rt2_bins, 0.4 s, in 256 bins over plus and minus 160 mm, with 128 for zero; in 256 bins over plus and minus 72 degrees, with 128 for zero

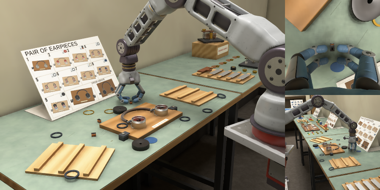R 394 -674 822, 0 0 -100, 94 -34 0, 21, tips 18 -19 130, 18 18 130, -18 18 131, -18 -18 131. Camera 1047 502 1336, -49 -80 -34, -85 53 -2

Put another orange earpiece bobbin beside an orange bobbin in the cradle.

0 128 128 128 128 128 128 235 128 133 128 128 123 128 128 123 128 128 134 128
